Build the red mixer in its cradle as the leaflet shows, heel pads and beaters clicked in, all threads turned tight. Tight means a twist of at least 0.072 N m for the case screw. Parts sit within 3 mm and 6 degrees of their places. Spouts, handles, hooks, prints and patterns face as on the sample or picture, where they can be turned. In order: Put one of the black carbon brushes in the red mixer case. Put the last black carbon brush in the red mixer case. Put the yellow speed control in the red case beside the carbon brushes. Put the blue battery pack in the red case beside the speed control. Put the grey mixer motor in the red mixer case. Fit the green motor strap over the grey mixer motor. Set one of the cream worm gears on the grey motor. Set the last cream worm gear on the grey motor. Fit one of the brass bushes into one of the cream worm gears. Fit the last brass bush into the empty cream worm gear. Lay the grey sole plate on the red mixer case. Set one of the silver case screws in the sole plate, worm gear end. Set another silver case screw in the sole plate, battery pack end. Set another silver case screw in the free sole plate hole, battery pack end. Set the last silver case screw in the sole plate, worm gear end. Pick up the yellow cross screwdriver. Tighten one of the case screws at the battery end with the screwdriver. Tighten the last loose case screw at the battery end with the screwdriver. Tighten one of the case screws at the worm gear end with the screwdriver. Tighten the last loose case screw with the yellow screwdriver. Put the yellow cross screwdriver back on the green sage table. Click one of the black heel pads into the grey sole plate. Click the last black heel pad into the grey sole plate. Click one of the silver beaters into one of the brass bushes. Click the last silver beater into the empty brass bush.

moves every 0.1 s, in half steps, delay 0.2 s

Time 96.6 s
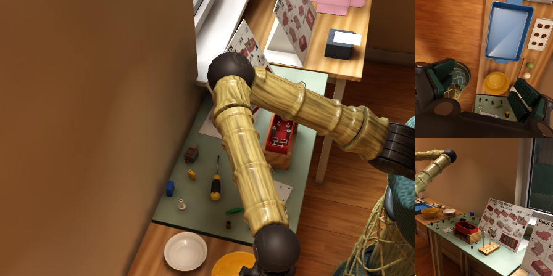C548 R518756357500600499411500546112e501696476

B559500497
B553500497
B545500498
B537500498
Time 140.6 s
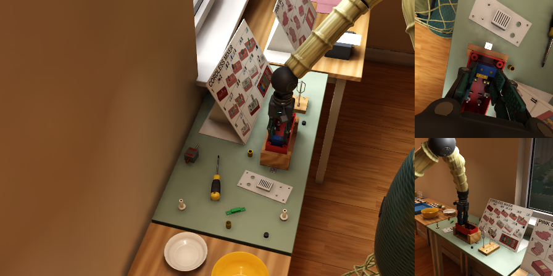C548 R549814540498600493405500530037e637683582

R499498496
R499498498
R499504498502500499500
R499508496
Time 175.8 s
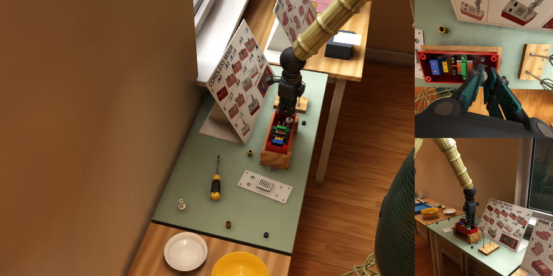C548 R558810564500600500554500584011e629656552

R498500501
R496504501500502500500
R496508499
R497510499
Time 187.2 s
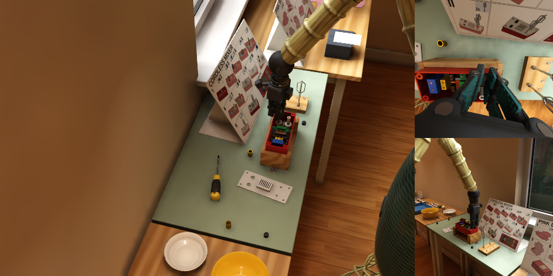C548 R549816566499600500554500584011e619661554

hold
R500508500
hold
hold
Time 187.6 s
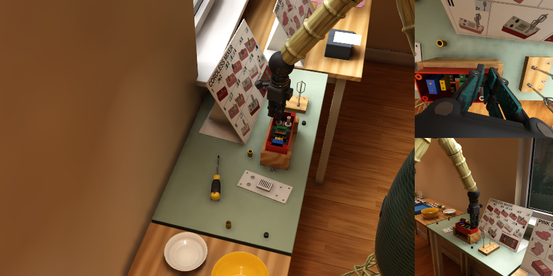C548 R549816566499600500554500584011e619661555

R500504500
R499500498500500500510
R499498498500500500505
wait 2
R500496500
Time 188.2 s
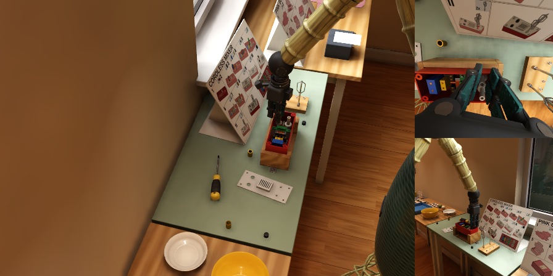C548 R549816566500600500554500584019e619661555

R500482500
R496464499
R472456499500502500500
R444462497500502500529e490502495
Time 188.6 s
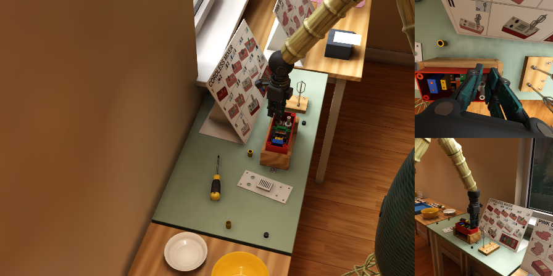C548 R549815567500600500554500584016e620661554

R419480485500504500500e459512490
R410498469500506500500e434516480
R419516445500506500500e422516469
R436530428500506500500e422514462
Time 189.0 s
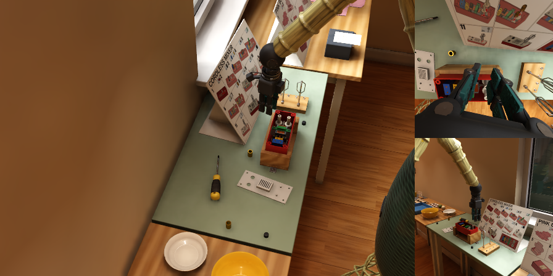C548 R538807565500600500555500583035e618660552

R459546421500506500500e425514457
R477560423501506502500e429516458
R492570437
R500568456501504502500
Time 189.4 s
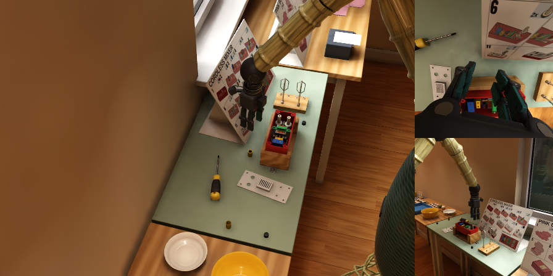C548 R525813552501600500559500580045e601663544

R503556476500504500500
R503542489
R503522495
R502506499
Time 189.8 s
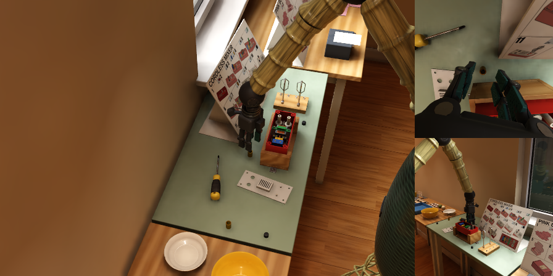C548 R524827541500600501562499579045e588668538

hold
hold
R502512499500502500482
R504524499
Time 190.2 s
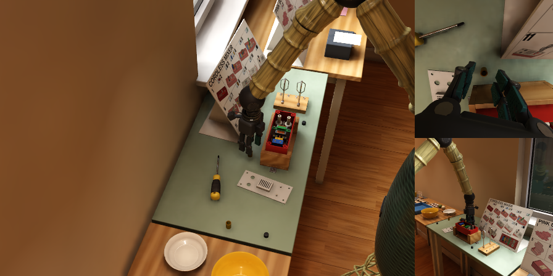C548 R524830541500600500562500578045e586670538

R504528499499500503500
R503526497
R502522499
R500514500
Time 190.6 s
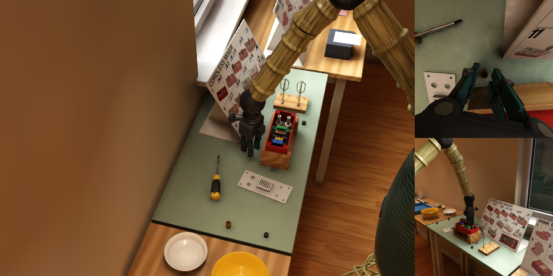C548 R524835541499600500563501578027e584673538

R499508498
hold
hold
R500498500502500499482
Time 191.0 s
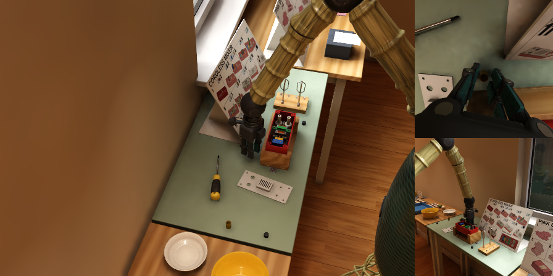C548 R525838541499600500563501578027e582674538

hold
hold
hold
R500496500
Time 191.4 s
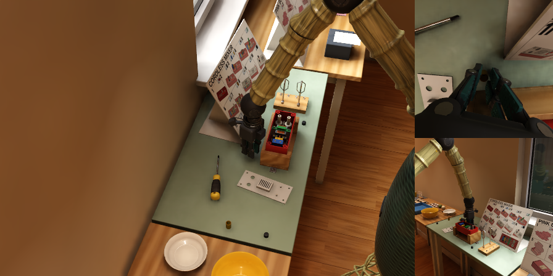C548 R525838541500600500563500578014e582674537

R500480500500500500495
R502458499
R508434504503498503500
R514416510507496508500e565438485
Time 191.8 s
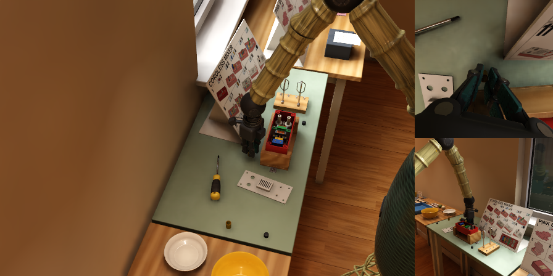C548 R525835541499600500563500578014e584671537

R525406517508494512500e580430480
R538408527511494513500e587430476
R552418537511494513500e592434478
R564432546511494513500e592442484
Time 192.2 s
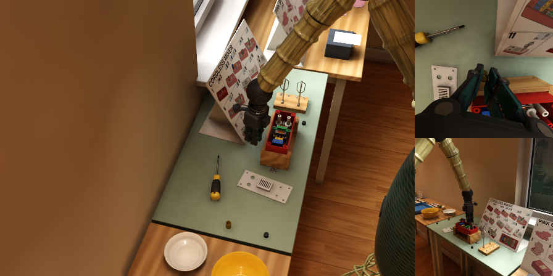C548 R528820543494600504560500580013e596661534

R576450553510494511500
R581468555510496511500
R576490553510496511500
R566508546509496510500
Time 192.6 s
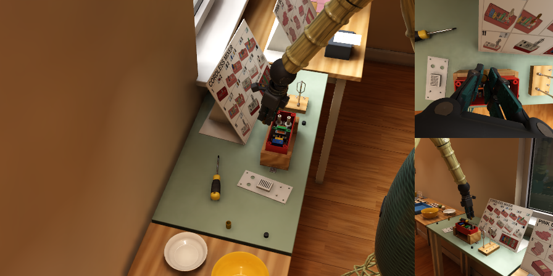C548 R541805553483598511556500583013e616648531

R541526529506498506500
R519532513
R506522504
hold
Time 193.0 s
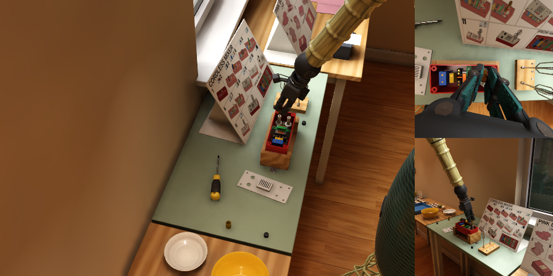C548 R554806562474595516554501584013e621645529

hold
hold
hold
R499504496
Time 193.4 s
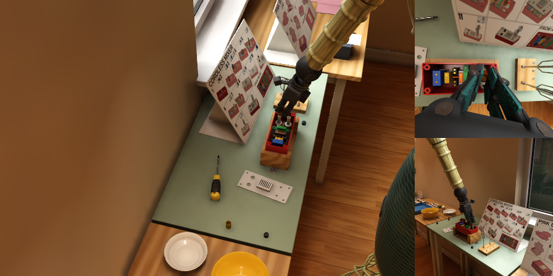C548 R555809563475595516554500584013e618646529

R501508496499498498500
R499508498
R498506501
hold
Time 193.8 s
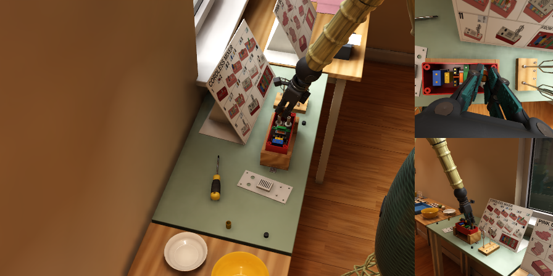C548 R555809562475596516554500584013e617647529

R497500499
R496498501
R493500504499500498500
R493502504492500490500
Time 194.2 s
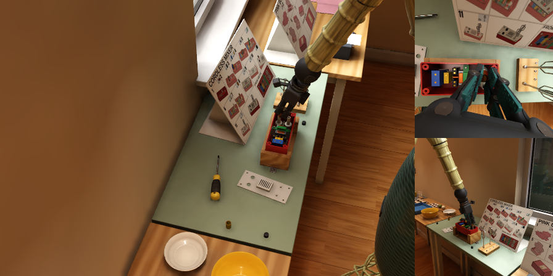C548 R555810562476596516554500584013e616647529

R493502504487500481500
R494502506484500476500
R493504504481502475500e533544588
R492506503484500478500e517540570
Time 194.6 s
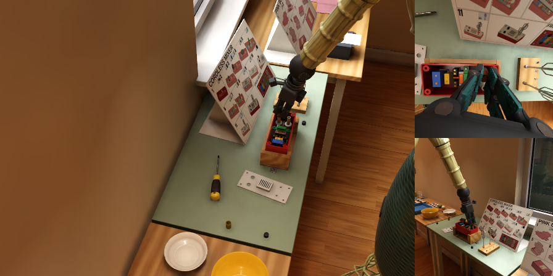C548 R553810563483598512554499584013e621650538

R496506501488500483500e502530546
R499506498
R501510496
R501510497500500500500
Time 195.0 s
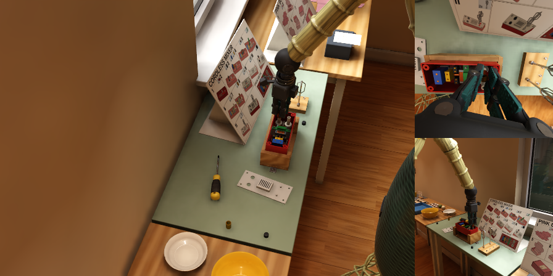C548 R552811564499600501554500584013e625657552

R500510500
R500512500
R499512498
R499510498
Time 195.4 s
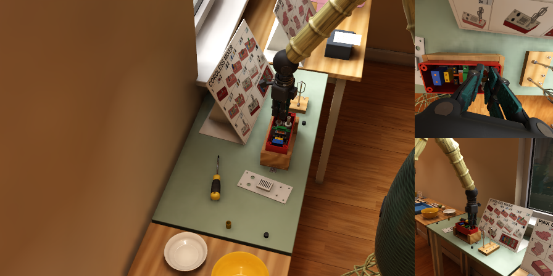C548 R552813564500600500554500584013e623659553

R499510498
hold
R502502499
hold
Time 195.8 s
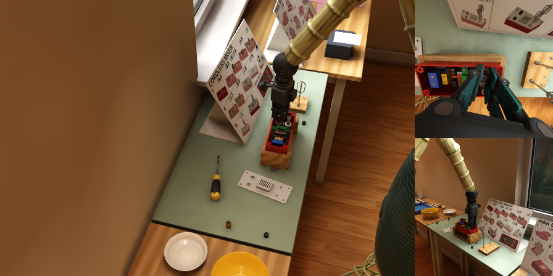C548 R552816564500600500554500584013e620660554

hold
hold
R499500498499500498510
R499500498499500498504
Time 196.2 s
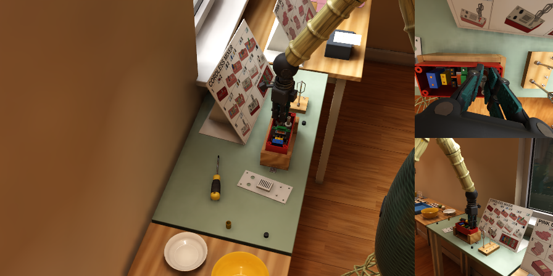C548 R552816564500600500554500584013e621660554

hold
hold
R500498500
R500482500
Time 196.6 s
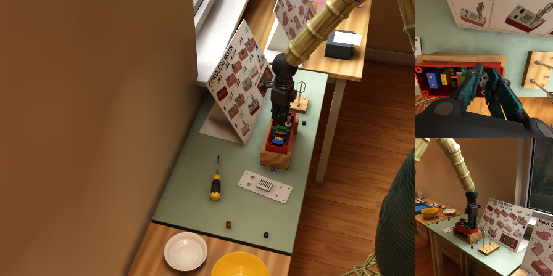C548 R552816564500600500554500584018e620660554

R499464496
R487458473e515480482
R470466442500500500527e491480467
R456480418500502500500e465482452
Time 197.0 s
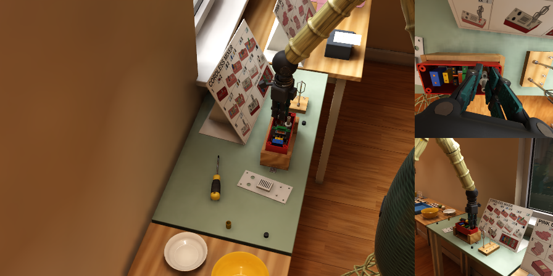C548 R552813564500600500554500584018e623658553

R448488406e450484445
R447494402501504502500e445488442
R448498401
R448500399500502500500
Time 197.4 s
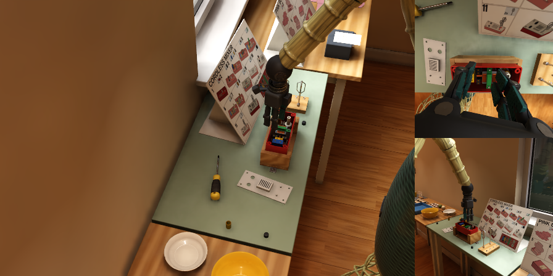C548 R544808548500600500555500584045e617654543

R445500398498502501500
R443504399498504501500
R447506402e446508444
R447510402498502501500e448510445
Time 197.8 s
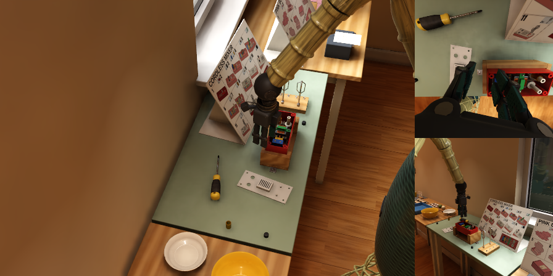C548 R533807527500600501557499582045e604653529

R446512400499502503500e447512442
R446514400499504503500e446514438
R448516399e446518438
R448520401498502501500e446522438
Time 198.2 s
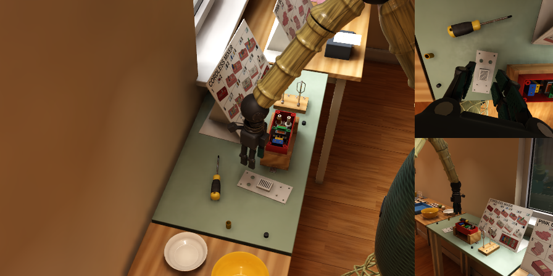C548 R522809506500600500558500581045e592655515

R450526405500502500500e445528436
R450532407500504500500
R450540407
R456548418499502503500
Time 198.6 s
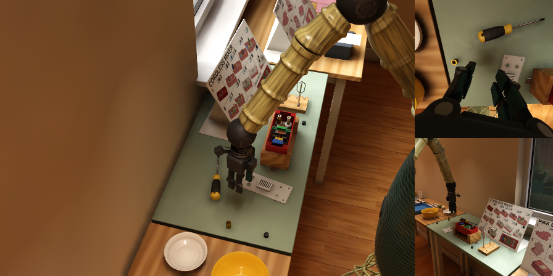C548 R511814484500600501560499580045e580659500

R465556433499502503500
R478552459
R487544479
R496528493
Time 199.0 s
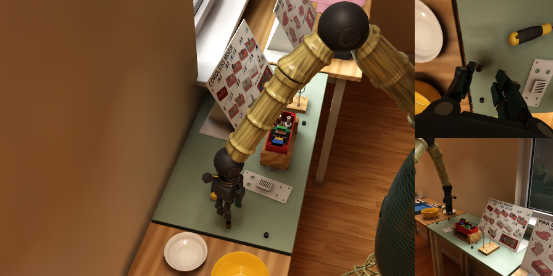C548 R502824467501600500562499579045e568668486

hold
hold
hold
hold
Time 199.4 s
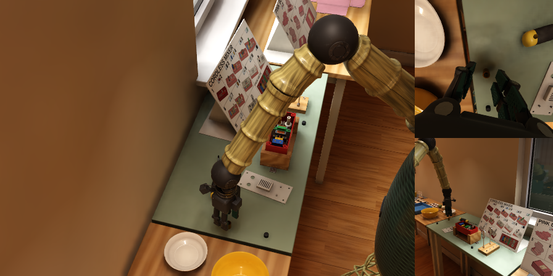C548 R501830464500600500562500578045e564673484

hold
hold
R501500502
hold
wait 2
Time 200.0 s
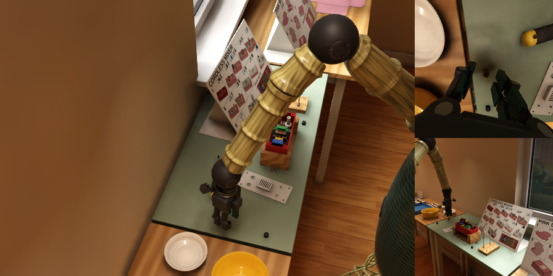C548 R501830464500600500562500579045e564673484

R507510502500502500482
R511522503
R511528501
R506528500
R503522501
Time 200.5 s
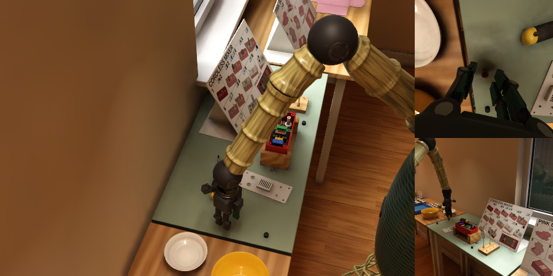C548 R502833464500600500563500578026e563674483

R500514500
R500508500
hold
hold
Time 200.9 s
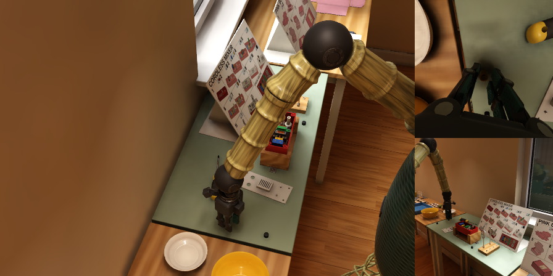C548 R502837465500600500563500578027e561676483

R502498499500500500483
hold
hold
hold
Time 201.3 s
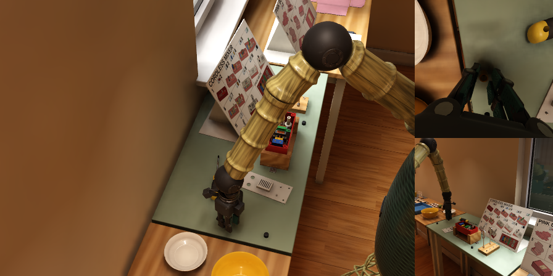C548 R503838465500600500563500578023e561677483

R500498500
R500480500500500500495
R503460503e523474511
R511438515503498501500e539456517
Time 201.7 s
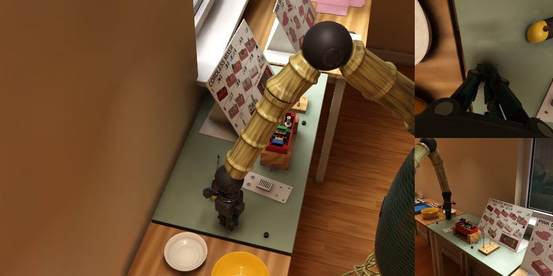C548 R503837465500600500563500578014e561676483

R519426532503498503500
R531426549504498505500
R542432564504498505500
R548442575506498504500
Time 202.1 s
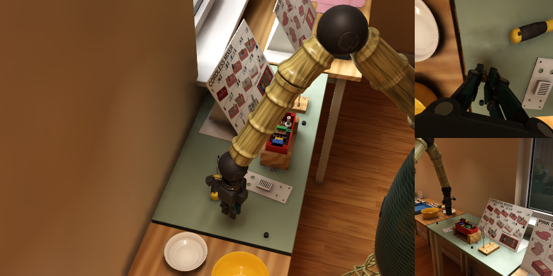C548 R506824469498600501562500579013e569668485

R552452580506496504500
R554462581506498504500
R555466583506498504500e561462539
R556472587506498504500e559468539
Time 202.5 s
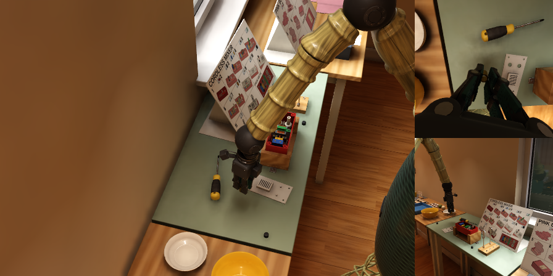C548 R516812485493600505560500580013e583655492

R557476589506498504500e557470534
R558480586506498506500
R558482586506498504500
R558484586506498504500
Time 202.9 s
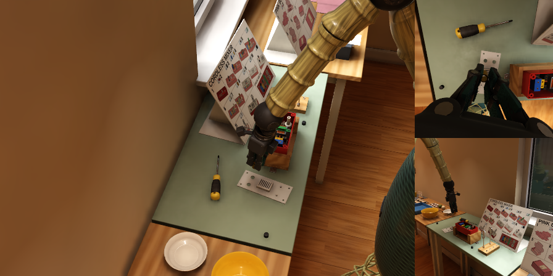C548 R528807504489599508559500581013e596648500

R557488589506498504500
R559492588506498506500
R559492588506498506500
R559494588506498506500
